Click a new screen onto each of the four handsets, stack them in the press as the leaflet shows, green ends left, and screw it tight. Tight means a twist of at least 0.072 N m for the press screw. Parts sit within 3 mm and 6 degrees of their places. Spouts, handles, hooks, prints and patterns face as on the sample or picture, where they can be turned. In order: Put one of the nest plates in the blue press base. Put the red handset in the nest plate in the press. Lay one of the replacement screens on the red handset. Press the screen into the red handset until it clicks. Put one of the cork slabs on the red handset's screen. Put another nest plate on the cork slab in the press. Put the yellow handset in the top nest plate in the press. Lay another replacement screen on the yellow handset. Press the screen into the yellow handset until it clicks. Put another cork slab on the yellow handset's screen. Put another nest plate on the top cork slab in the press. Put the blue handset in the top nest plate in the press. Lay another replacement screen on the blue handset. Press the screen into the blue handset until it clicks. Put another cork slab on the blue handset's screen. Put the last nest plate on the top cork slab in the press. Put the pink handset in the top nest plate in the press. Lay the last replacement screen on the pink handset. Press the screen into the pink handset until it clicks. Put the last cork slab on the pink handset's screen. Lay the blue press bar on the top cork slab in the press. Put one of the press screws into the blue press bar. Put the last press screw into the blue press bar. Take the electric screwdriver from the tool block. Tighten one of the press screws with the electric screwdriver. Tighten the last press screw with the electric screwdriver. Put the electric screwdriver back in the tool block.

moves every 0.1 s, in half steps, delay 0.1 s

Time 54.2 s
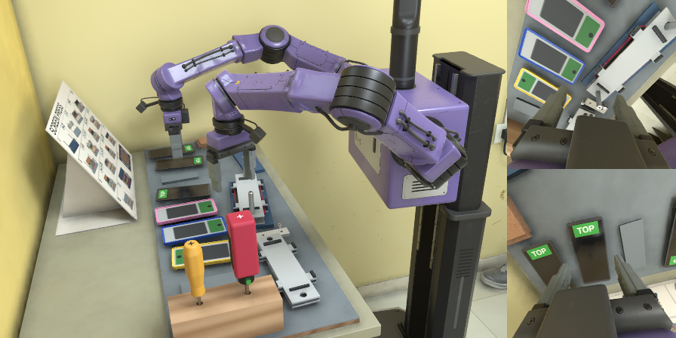C526 R430650586500600500514500401076e505583621 L476635498500600500577500564082e537568443

L455508408500410500500e513496490
L455524408500412500500e507502491
L455542408500412500500e499508492
L457560410498414500500e491514491
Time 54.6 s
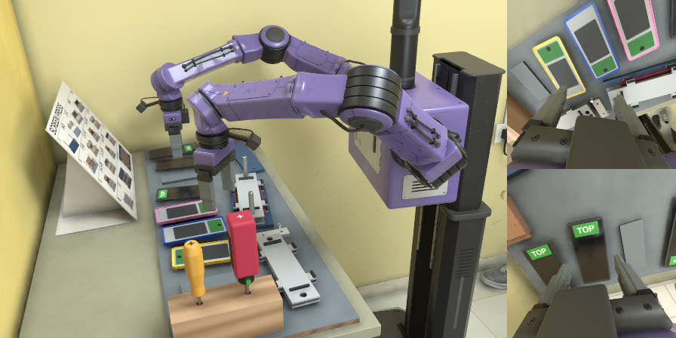C526 R430650586500600500514500401076e505583621 L469637483500600500535500594082e540567441

L458570416498420500500
L469562434498436500500
L478546453500456500500
L488526476500476502500
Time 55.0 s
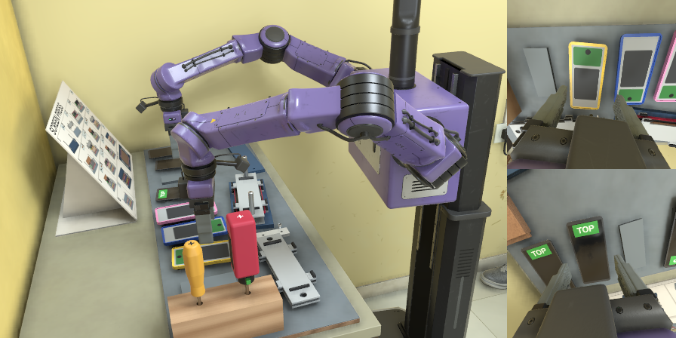C526 R430650586500600500514500401076e505583621 L463647470501600500491500600082e538570440

hold
hold
L500500500
hold
hold
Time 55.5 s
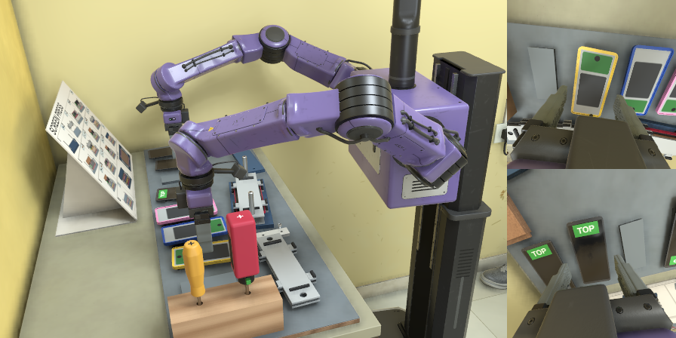C526 R430650586500600500514500401076e505583621 L461650467500600500484500599082e537571439

L502518500
L502536500500498498500
L502548500
L500546500
L500538500
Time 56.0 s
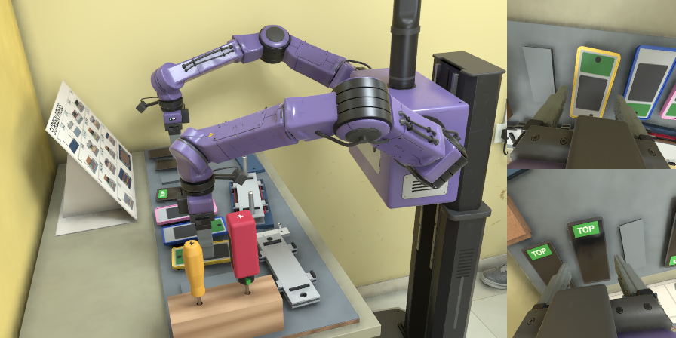C526 R430650586500600500514500401076e505583621 L462654467500600500484500599082e536572440

L500526500
hold
L500506500
hold
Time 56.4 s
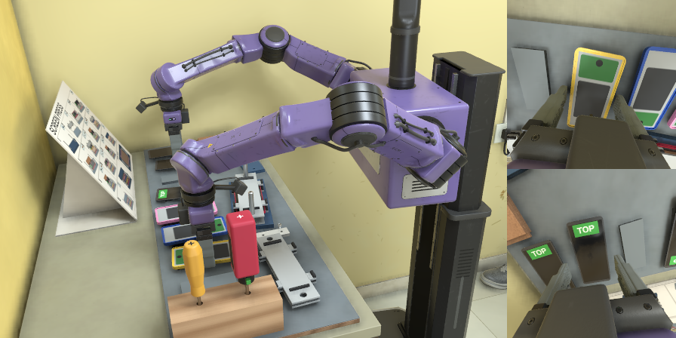C526 R430650586500600500514500401076e505583621 L462659467501600500484500599082e534574440

hold
hold
L500500500500500500485
hold
hold
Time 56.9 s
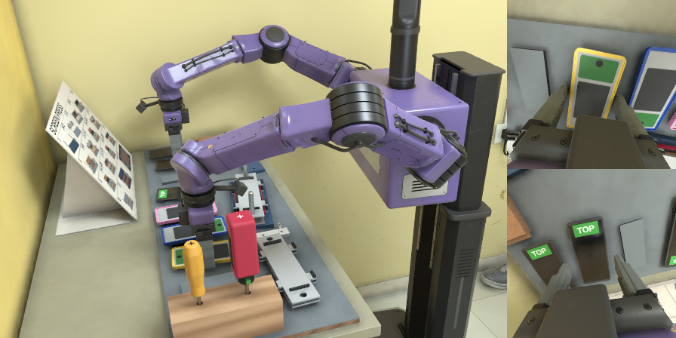C526 R430650586500600500514500401076e505583621 L462660467501600500484500599073e534574440

hold
L500496500
L500482500500500500494e507498495
L502462502e512490496
L506424511500492502500e521472505
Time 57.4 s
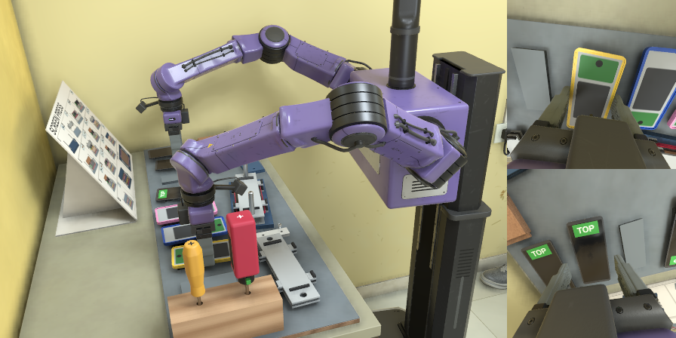C526 R430650586500600500514500401076e505583621 L461658467501600500484500599071e534574440

L512392524500480500500e529454518
L522380551500460500500e534438537
L533388576500440500500e535432555
L542422597500424500500e532434570
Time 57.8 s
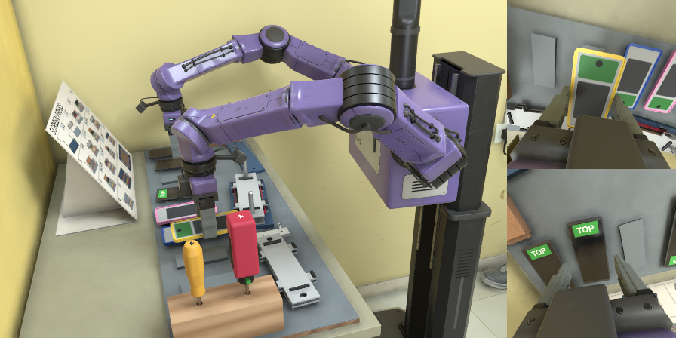C526 R430650585500600500514500401076e505583621 L464642472500600500470500595071e539567442

L548454606500416500500e529440578
L550482609500412498500e524448583
L548494610500410500500e523454590
L548498610500410500500e523458593
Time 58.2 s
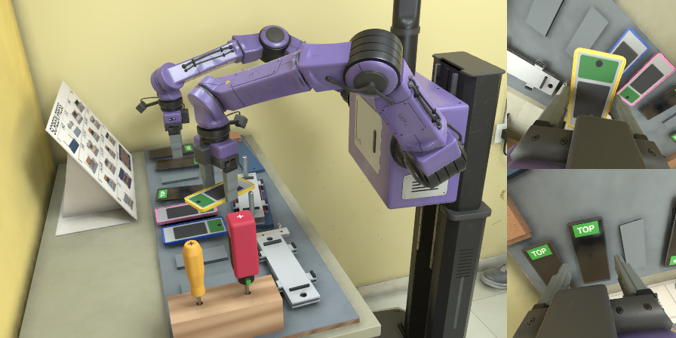C526 R430650586500600500514500401076e505584621 L471634490500600500429500570071e544557454

L549500612500410500500e528464597
L549500612502412500500
L548502608502414500500
L541510593500424500500
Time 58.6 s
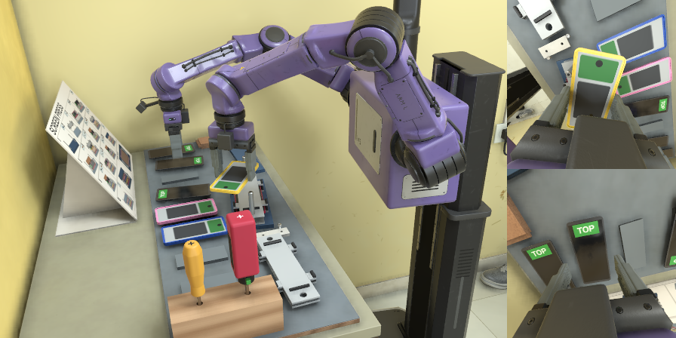C526 R430650586500600500514500401076e505583621 L478634509500600500403500526071e548550471

L534526573500438500500
L522554547500460500500
L510576525
L503578508502492500500e474516516
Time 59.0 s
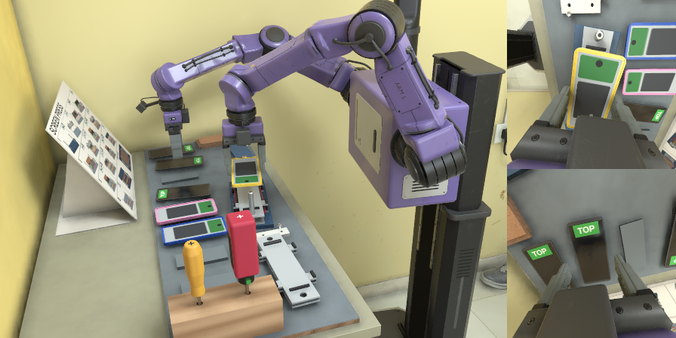C526 R430650586500600500514500401076e505583621 L484639521500600499400500492071e551549484

L500562502e477514506
L502536500
hold
hold
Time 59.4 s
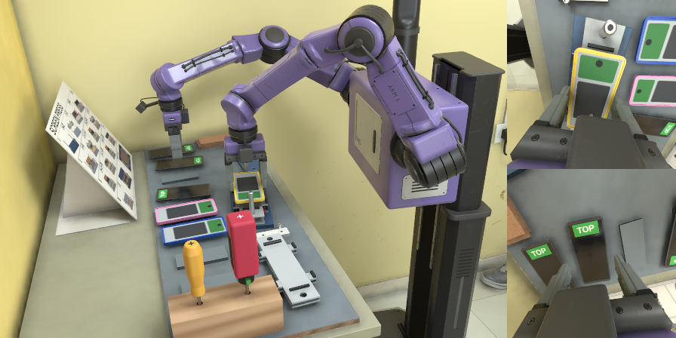C526 R430650586500600500514500401076e505584621 L484649522500600500400500490071e547551487

hold
hold
R500518498502498500500 L500508498
R502536498 L500516498
R502548498 L500520498
